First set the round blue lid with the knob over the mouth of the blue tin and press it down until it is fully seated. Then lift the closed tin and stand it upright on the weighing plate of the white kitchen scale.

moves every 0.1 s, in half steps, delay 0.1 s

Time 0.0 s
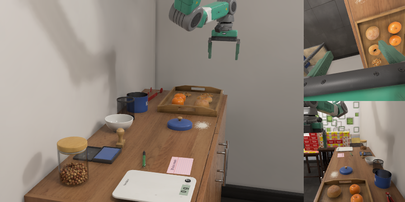C515 R583562676500600500404500529110e533509606

hold
R489502493
R474506479502498499500
R454512460504496499500
R433516441508496498460
R417520430511492496460
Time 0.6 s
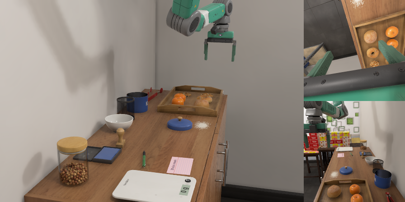C515 R576564670501600502404500528110e530513599

R413522425514490498460
R411522425516488497465
R414524426518488497500
R412526427520486498500
R410530428523484499500
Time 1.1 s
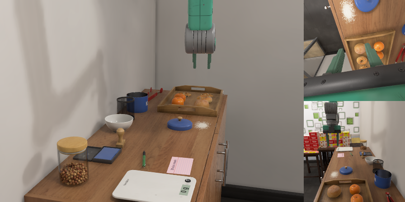C515 R551570649505598519402502517050e548525553

R410536428523482501500
R413540431523482501500
R429536443517486501500
R450528461511492503500
R470518478
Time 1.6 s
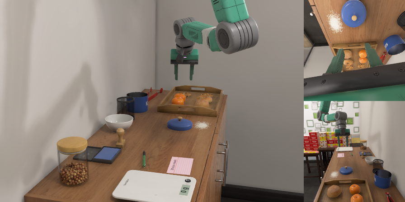C515 R533578634502594535400500505050e566519534

hold
R497502499
hold
hold
R500502500
R500508500e505508503
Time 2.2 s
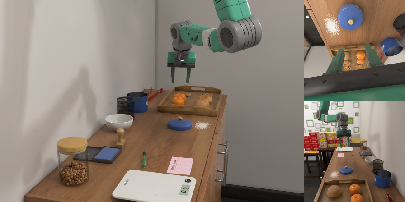C515 R531580632501593536400500505050e567519533

R500522500e505520503
R500536500e503534501
R500548500e500542500
R500552500e500544500
R500548500e500544500
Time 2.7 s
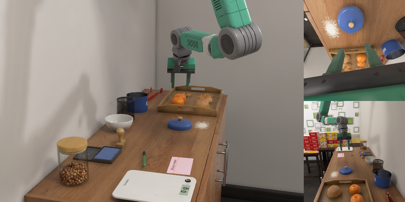C515 R531588633501593536400500505050e567527533

R498546501e500544500
R500544500e500544500
R500542500e500544500
R500542500e500544500
R500544500e500544500
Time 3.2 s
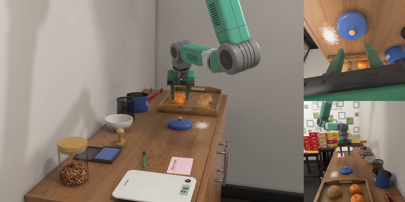C515 R531600633501593536400500505050e567539533

R500542500e500544500
R500540500e500544500
R500538500e500544500
R500532500e502544499
R500518500e502526499
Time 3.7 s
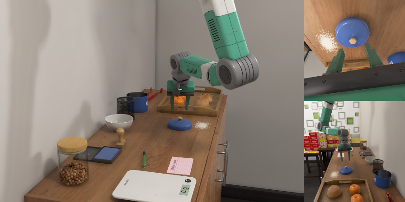C515 R531610633501593536400500505050e567548533

hold
R500500500
hold
hold
R506516511500500500492
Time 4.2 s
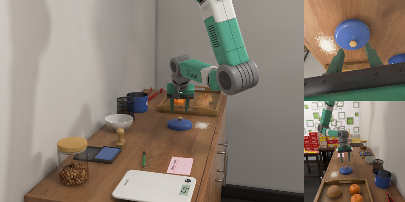C515 R531612633501593536400500505050e567551533

R509532522
R506540525
R502540520
R500534513
R500522508
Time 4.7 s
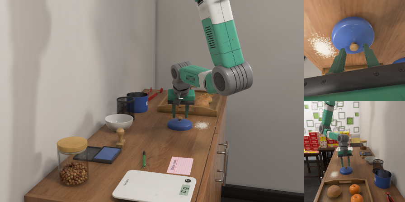C515 R532621638501593536400500505042e563554537

R501512504
R501506502500500500460
R500502500500500500460
R500500500500500500461
hold
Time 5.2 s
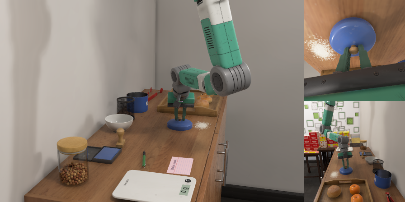C515 R532623638501593536400500505020e563554538

R500496500
R497476503
R490450509
R473426527500502500500
R455414544500506500500e461518544
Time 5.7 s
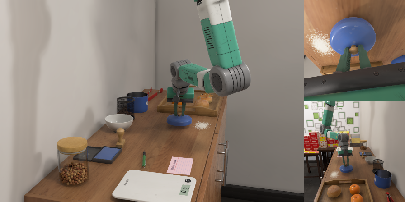C515 R531616639501593536400500505020e562554538

R440416561500510500500
R430430572499512498500
R421442583502512499500
R420454586502510499500
R421466588500510500500
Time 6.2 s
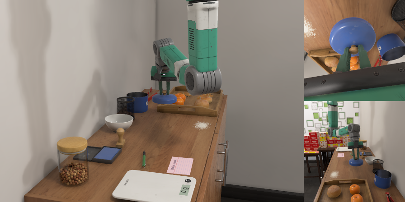C515 R514597657505593536401500514020e544559554

R420474592500510500500
R421482596500510500500
R422492600502508499500
R429502600502506499500
R438510595e427446582
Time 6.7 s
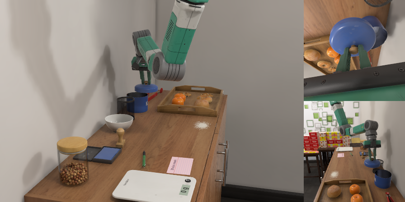C515 R491593684508593535403500522020e512550582

R456514575
R471514549
R489512524
hold
R501502497500502500500
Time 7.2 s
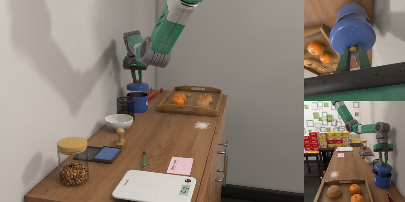C515 R484595696508593535403500523020e504542593

R501502497
hold
hold
hold
R497518505499500503500
R494534508497500503500
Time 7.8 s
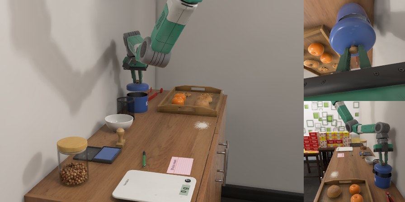C515 R484596696508593535403500523020e504542593

R495534506
R498526501
R500522500
R500520500
R500518500
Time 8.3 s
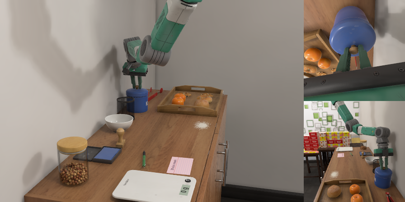C515 R483603697507594534403499524020e505541595

R500518500
R501518502
R501518502
R501522502
R501528504
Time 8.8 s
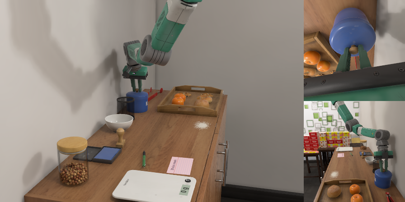C515 R483607697508594534403499524020e505541595

R501532504
R501532504
hold
hold
R501520502
R500510500501500502520
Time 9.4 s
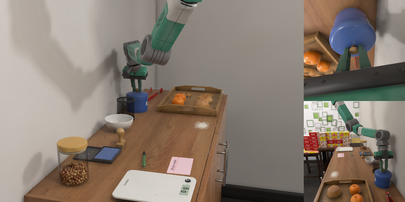C515 R483607697508594534403500524020e505541596

R500508500
R500508500
hold
R508504498
R510488493499504504500
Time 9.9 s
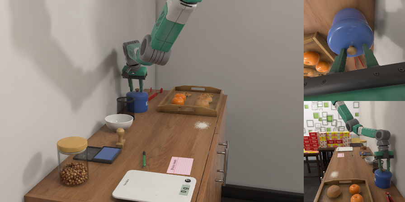C515 R482607697507594534403499524039e505541596

R513472488497510509500
R510466484495522523500
R511476482491534537500
R514486479489542543500
R515490481489544545510
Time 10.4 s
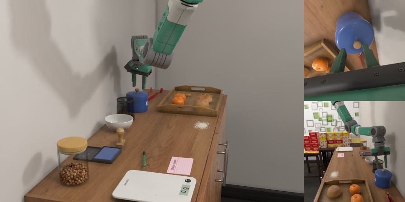C515 R486601694494596529411482542040e507544592

R515496481489544543500e507512481
R515500481487544544523
R510504480487544546500
R515506481489544545511
R514506483489542545500
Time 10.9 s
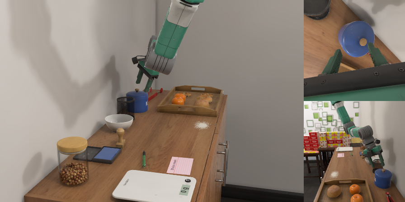C515 R489600688466590526448459575072e510547587

R512508484489542545513
R510512484489542543500
R510514484489544545511
R508514487489544545500
R510516486489542545512
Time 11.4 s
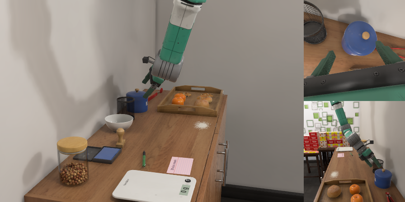C515 R492603685444575536500457590098e515552579

R507518489489542545500e523514461
R506520492489542545500e525512461
R503524495489542545500
R504526499489542543500
R499530504489542543500
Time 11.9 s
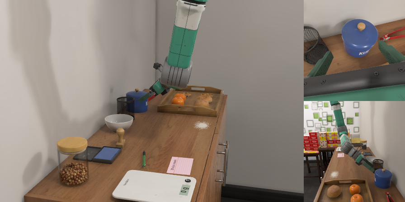C515 R494608682435555552548477584110e523556569

R495534510490540541500
R492532515493530532500
R490526516495518518500
R493514513498508507500
hold
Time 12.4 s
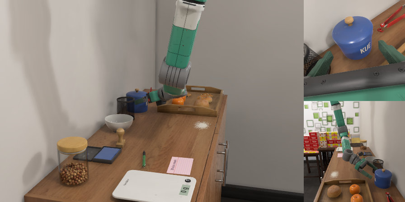C515 R492615686437541566573500569110e520556568

R500502500
hold
hold
R487508512
R473518527
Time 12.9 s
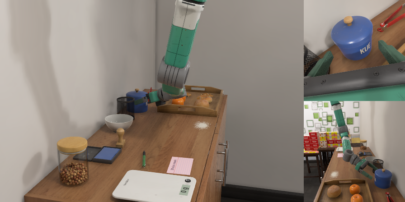C515 R492616686437541566573500569110e520556568

R463520541
R466524540
R471520534
R477516526
R483512518
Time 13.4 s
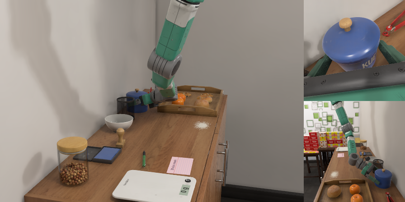C515 R483621695437541566572500569110e513550583

R489506512
R494502506
R498504501
R500502500
hold
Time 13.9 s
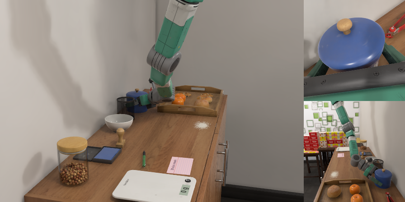C515 R481623697437541566572500569110e512547589

R500500500500500500460
R500500500500500500460
R500500500500500500460
R500500500500500500490
R500498500500500500490
R500488500500500500490
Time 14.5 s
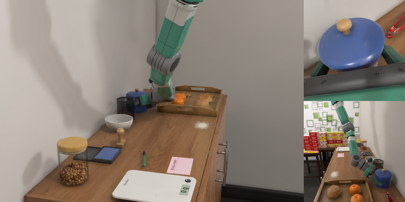C515 R481623697437541566573500569105e512547589

R500474500
R500458500
R500448500
R499450503
R498462501
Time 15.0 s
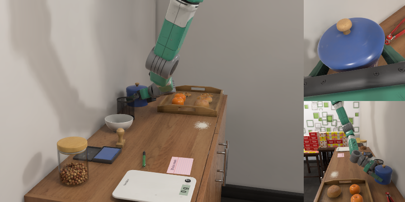C515 R481613697437542566573500569105e511550581

R500480500
R500494500
R501498502
hold
hold
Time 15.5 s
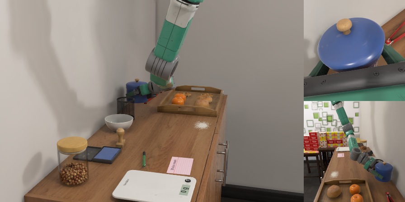C515 R481610697437541566573500569105e511550580

R514496485501492502500
R531492465501484502500
R552490440500474500500
R561486420500464500500
R564484404500458500500e560522464
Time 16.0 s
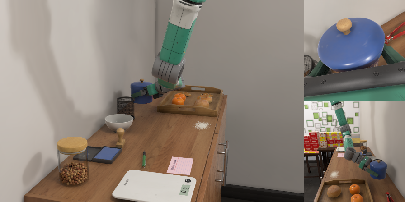C515 R489608688429541557562500578105e516553576

R561484393501456502500e561520460
R550486386501456502500
R546486379501456502500
R538486375501458502500
R533486372501458502500
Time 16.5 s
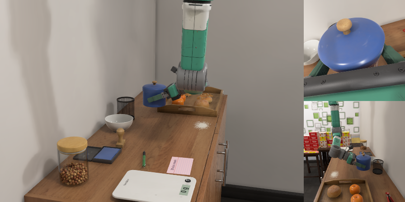C515 R503605660413541526529500596105e536558564

R528488370501460502500
R519488366501460502500
R514490364498462501500e580476441
R510490367498464501500e572472444
R506492366499464503500e562470445
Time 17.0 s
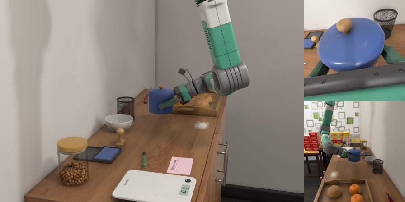C515 R509602622409542492491500600105e568553544

R503492363501464502500e554468445
R497494365501466502500e550466446
R497494363498466501500e547464450
R493496366498468501500e542464453
R491496366498468501500e538464454
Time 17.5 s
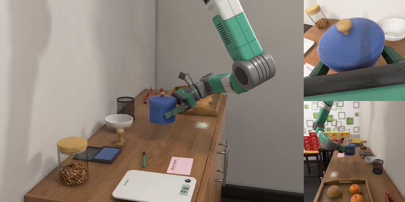C515 R509600591415541468465500594105e579546533

R489498365499470503500e535464458
R487498366499472503500e532464461
R485500366500472500500e527466466
R486502368500472500500e525468471
R484502371500474500500e519470475
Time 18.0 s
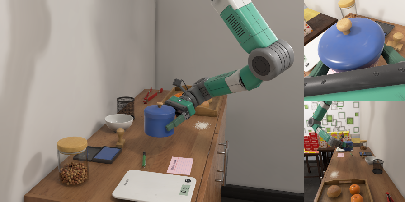C515 R506600556426541447442500581105e588537522

R484504369500474500500e516474478
R481506367500474500500e513478481
R482510369498476501500e508484487
R482514369498476501500e505488488
R484518371501478502500e501494489
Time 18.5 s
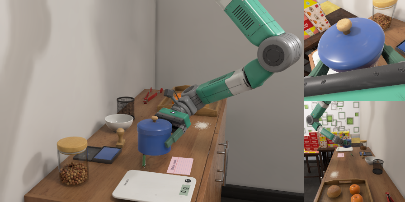C515 R502603522439541432425500566105e592530516

R487522380500480500500e497498490
R494528395500484500500e492504494
R496536428500488500500
R500542460
R500540485
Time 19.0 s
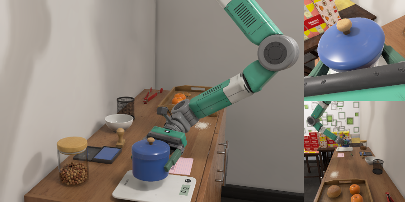C515 R500610496450541424416500555105e591530515

R500534494
R500526500
R500518500
R500510500
R500506500
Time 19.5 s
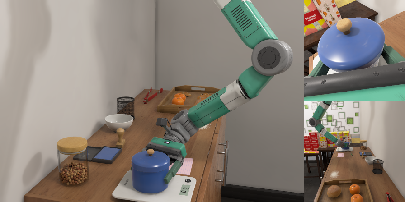C515 R500618495450541424416500555105e587534515

hold
R500500500
hold
hold
R500500500500500500510
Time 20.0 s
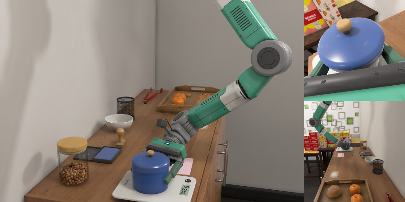C515 R500618495450541424416500555105e587534515

hold
hold
hold
R504496507
R512490519
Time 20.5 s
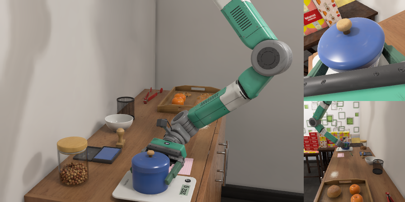C515 R500618496450541424416500555110e587534515

R523480535
R534470548
R538462555e532480515
R536456556
R532458549
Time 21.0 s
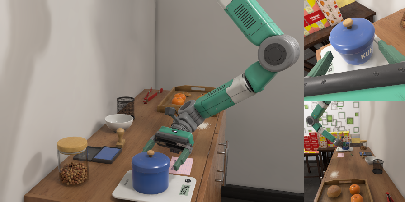C515 R508610508450541424416500555110e594529518

R524466536
R515478522
R507490510
hold
hold
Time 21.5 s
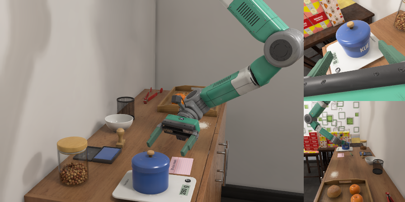C515 R512604513450541424416500555110e596527518

hold
hold
hold
hold
hold
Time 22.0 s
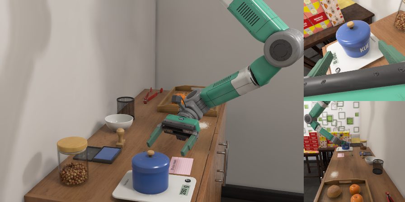C515 R512604513450541424416500555110e596527518

hold
hold
hold
hold
hold
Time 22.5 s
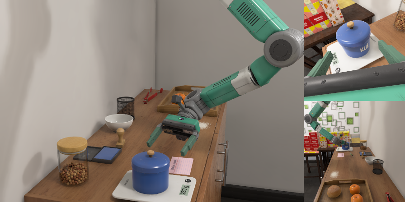C515 R512604513450541424416500555110e596527518

done
